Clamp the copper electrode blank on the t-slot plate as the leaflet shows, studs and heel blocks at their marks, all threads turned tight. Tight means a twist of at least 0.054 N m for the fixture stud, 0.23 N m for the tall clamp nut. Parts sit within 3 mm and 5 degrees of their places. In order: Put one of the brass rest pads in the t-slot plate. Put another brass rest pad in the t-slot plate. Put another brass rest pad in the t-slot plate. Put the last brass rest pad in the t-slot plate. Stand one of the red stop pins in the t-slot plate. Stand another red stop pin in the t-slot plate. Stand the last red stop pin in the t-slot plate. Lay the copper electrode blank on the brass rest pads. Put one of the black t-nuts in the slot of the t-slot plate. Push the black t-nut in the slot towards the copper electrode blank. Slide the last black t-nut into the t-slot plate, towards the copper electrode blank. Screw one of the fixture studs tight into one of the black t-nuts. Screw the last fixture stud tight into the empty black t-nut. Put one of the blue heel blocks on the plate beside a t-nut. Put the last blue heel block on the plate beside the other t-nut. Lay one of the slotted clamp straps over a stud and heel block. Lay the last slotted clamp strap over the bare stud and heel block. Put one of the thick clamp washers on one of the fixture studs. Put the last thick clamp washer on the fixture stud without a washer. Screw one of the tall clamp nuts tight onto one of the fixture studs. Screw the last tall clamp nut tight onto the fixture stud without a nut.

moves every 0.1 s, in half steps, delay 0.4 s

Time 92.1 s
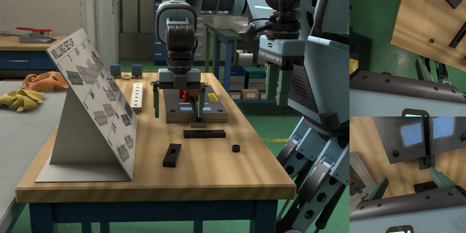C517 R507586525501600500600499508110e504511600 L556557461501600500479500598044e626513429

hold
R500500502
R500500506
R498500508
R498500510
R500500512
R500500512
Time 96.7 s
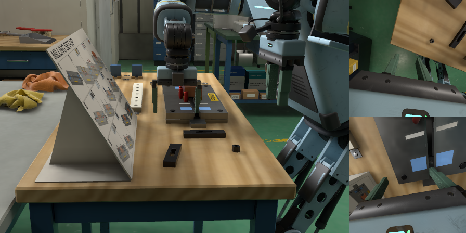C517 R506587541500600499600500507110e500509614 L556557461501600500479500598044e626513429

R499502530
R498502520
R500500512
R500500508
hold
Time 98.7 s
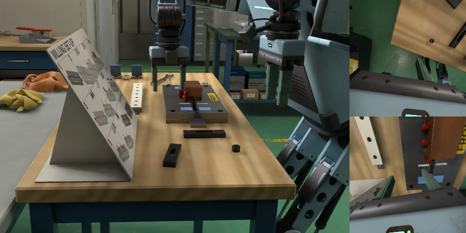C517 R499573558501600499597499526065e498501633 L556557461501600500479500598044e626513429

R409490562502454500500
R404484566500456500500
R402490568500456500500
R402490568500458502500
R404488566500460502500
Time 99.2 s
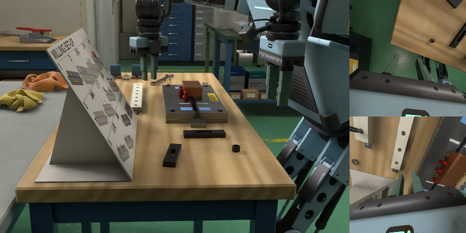C517 R482568570501600499579500561022e499500643 L556557461501600500479500598044e626513429

R413490560500462500500
R427494552500466500500
R447500537502472502500
R465506523502478502500
R482512510500486502500
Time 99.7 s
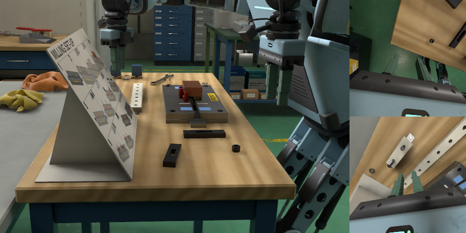C517 R455565588501600499550500586022e500503651 L556557461501600500479500598044e626513429

R494516504
hold
R500504500
hold
hold
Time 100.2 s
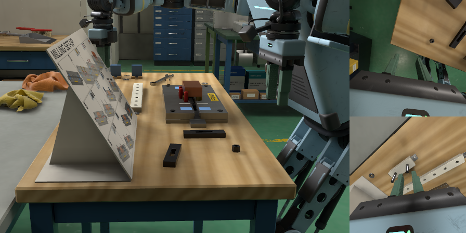C517 R444566595501600499532500595022e499505649 L556557461501600500479500598044e626513429

R500508498
R500518496
R500532498
R498538500e496514492
R498534500e498508492
R500522500e498506496
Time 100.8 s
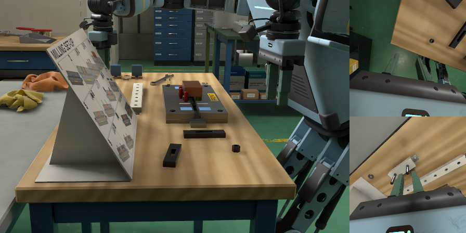C517 R444568595501600499532500595022e499506649 L556557461501600500479500598044e626513429

hold
R500504500502500500478
hold
hold
hold
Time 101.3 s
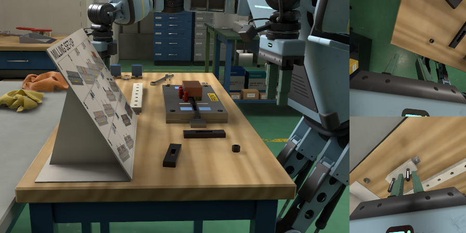C517 R444576594501600499532500595022e499509648 L556557461501600500479500598044e626513429

R500498500
R500490500
R500480500
R500470500
R502464500
R502460500498498500500
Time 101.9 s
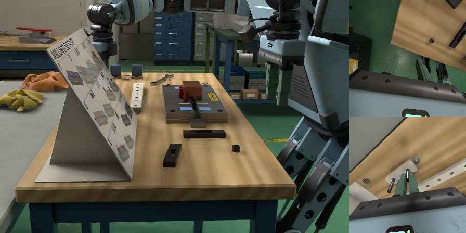C517 R444576594501600500532500595008e499509648 L556557461501600500479500598044e626513429

R504460500498496500500
R520468502500486498500
R540478503502472498500
R566482502500462500500
R590484504498454500500
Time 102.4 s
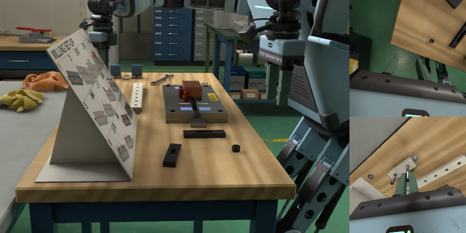C517 R444568594500600500531500595008e499506649 L556557461501600500479500598044e626513429

R610488507500448498500
R620492507500444498500e525486561
R626496507500440498500
R626498507500438498500
R626502507500438498500
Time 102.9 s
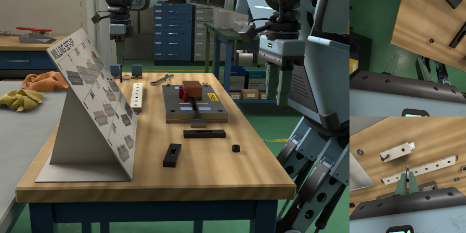C517 R461561596500600500499500600008e502502659 L556557461501600500479500598044e626513429

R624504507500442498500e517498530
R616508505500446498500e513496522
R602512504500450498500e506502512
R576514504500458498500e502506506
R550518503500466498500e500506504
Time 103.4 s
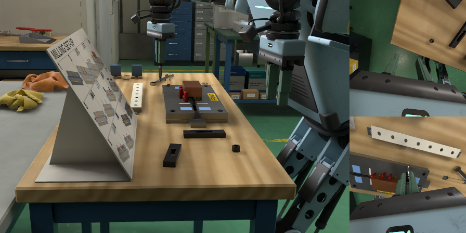C517 R491560598500600500450500587008e509500674 L556557461501600500479500598044e626513429

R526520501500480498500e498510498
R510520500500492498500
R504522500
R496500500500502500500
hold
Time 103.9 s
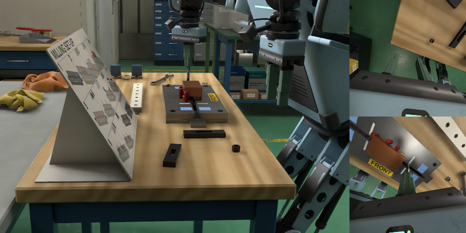C517 R515564600500600500418500558000e510501677 L556557461501600500479500598044e626513429

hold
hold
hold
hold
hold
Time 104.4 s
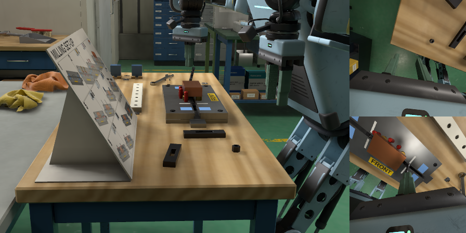C517 R516564600500600500417500556000e510501677 L556557461501600500479500598044e626513429

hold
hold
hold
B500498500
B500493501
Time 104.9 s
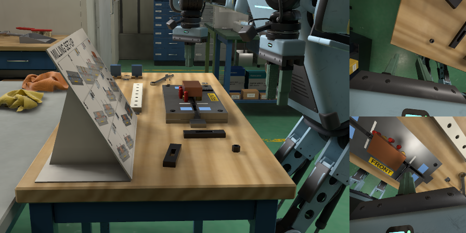C517 R516564600500600499417500556000e510501677 L556557461501600500479500598044e626513429

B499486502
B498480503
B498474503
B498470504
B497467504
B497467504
